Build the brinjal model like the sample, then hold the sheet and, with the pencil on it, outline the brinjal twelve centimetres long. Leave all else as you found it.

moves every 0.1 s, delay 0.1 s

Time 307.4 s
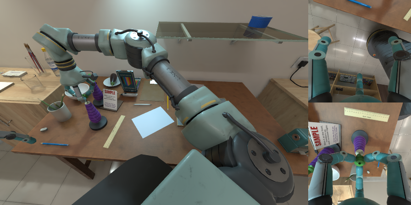C543 R420584352500600500442500419023t500481632i517510632m483510632e491529344 L387582284500600500575500566142t500582647i571459647m429459647e369529216 E459543

R503499500
hold
hold
R502502500
R502505500
R502509500
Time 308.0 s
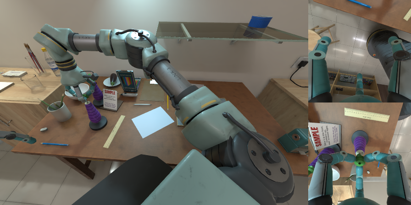C543 R420585352500600500442500419023t500481632i517510632m483510632e491529345 L387582284500600500575500566142t500582647i571459647m429459647e369529216 E459543

R502512499
R501517499
R501521499t500502499i496497498m504498498
R502518500t500501500i499499500m501499500
Rt500499500i501500500m499501500
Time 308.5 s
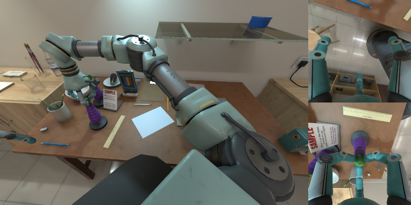C543 R420591352500600500442500419023t500481631i517509632m483509631e491532346 L387582284500600500575500566142t500582647i571459647m429459647e369529216 E459543

R502503500500500500500t500497500i502501500m498501500
Rt500496500i503502500m497502500
Rt500496500i503502500
R501498499m498501500
hold
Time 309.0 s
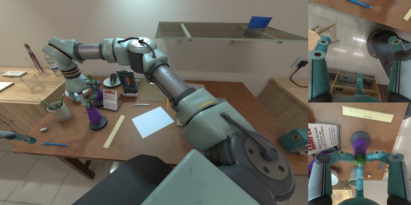C543 R420593352500600500442500419032t500476632i521512632m479512632e491534346 L387582284500600500575500566142t500582647i571459647m429459647e369529216 E459543

Rt500499501m499501501
Rt500499501i501501501
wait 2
R502488499t500501500i499500500m501499500
R505476499t500504499i496498498m504498498
R513460499t500501500i499500500m501499500
R523451499500499500500t500502499i497498498m503498498
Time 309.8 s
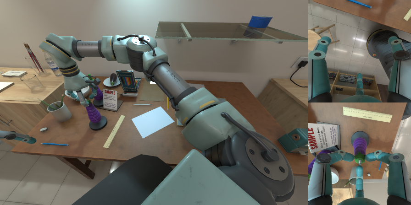C543 R421589352500600500442500419030t500477632i520512632m481511632e491532346 L387582284500600500575500566142t500582647i571459647m429459647e369529216 E459543

R531453499500494500500t500501501i499499501m501500501
R537462498500488500500t500501499i498499499m502499499
R545473498499482500500t500503499i496498498m505497498
R553481498499478500500t500500501i500500501m500500501
R562485498499476499500
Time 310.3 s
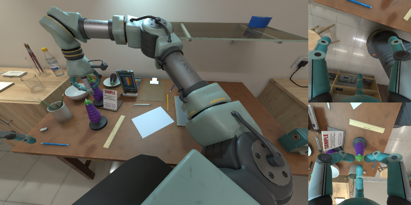C543 R433574352500600500453500412023t500480631i517510631m484509631e502522348 L387582284500600500575500566142t500582647i571459647m429459647e369529216 E459543

R569487498500476499500t500499501
R572488498500475499500
R573490498500476500500
R570495499500476500500
R567500501500478499500
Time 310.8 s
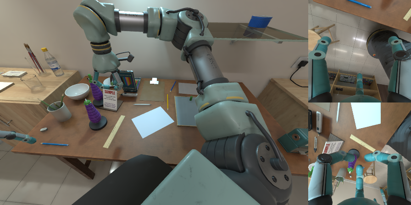C543 R459569351499600500484500401026t500479633i518511633m482510633e527518354 L387582284500600500575500566142t500582647i571459647m429459647e369529216 E459543

R567508504500480499500
R567515507499482499500
R568524509499484499500
R567529511500484499500
R563533511500483499500
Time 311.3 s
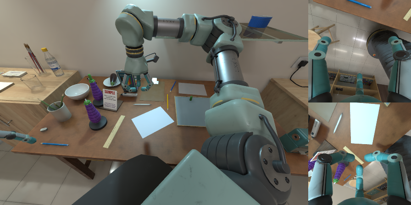C543 R486574354500600500510500401026t500479633i518511633m482510633e553522354 L387582284500600500575500566142t500582647i571459647m429459647e369529216 E459543

R559535512500481500500
R556538512500478499500
R554541512500476500500
R554543513500475499500
R554544513500475500500
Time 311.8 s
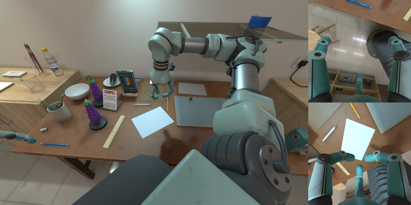C543 R508589359500600500537500407026t500479633i518511633m482510633e576534350 L387582284500600500575500566142t500582647i571459647m429459647e369529216 E459543

R552542514500475499500
R550539516501476500500
R550536520501477499500
R552534526501478500500
R554530532500478499500
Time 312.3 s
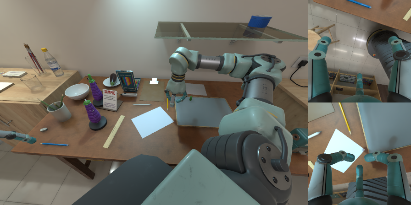C543 R528606366500600500565500424026t500479633i518511633m482510633e593546342 L387582284500600500575500566142t500582647i571459647m429459647e369529216 E459543

R554526537500478500500
R552518542501477499500
R549512546501476499500
R547505550501475499500
R545501552501475500500
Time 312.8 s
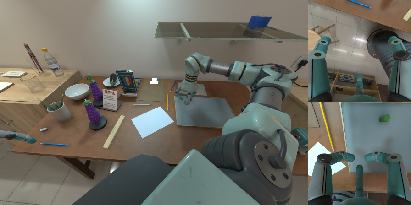C543 R549615382500600500585500447026t500479633i518511633m482510633e601552335 L387582284500600500575500566142t500582647i571459647m429459647e368529216 E459543

R540501549501477500500
R534503542501479500500
R525510530501485499500e487494512
R516515519e489495510
R509514509
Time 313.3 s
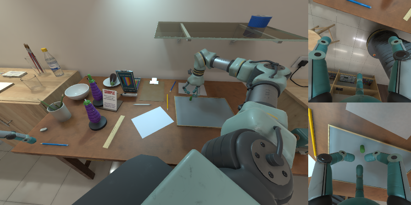C543 R563618399500600500596500473026t500479633i518511633m482510633e598551337 L387582284500600500575500566142t500582647i571459647m429459647e368530216 E459543

hold
hold
R500499499500500500500
hold
hold
hold
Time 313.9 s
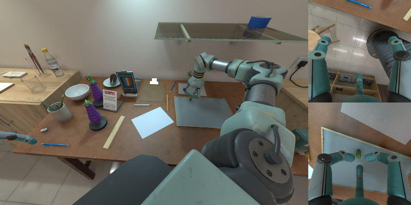C543 R564622401500600500597500475026t500479633i518511633m482510633e597551339 L387583284500600500575500566142t500582647i571459647m429459647e368530216 E459543

hold
hold
R499498498
R498498498
hold
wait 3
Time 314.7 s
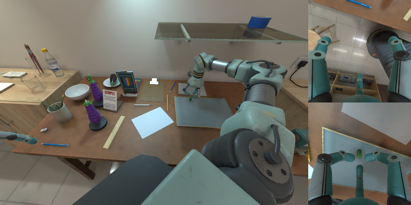C543 R564622401500600500597500475026t500479633i518511633m482510633e597551339 L387583284500600500575500566142t500582647i571459647m429459647e368530216 E459543

R499505498
R498512499
R498518499
R499519499
R500514498
R500507498
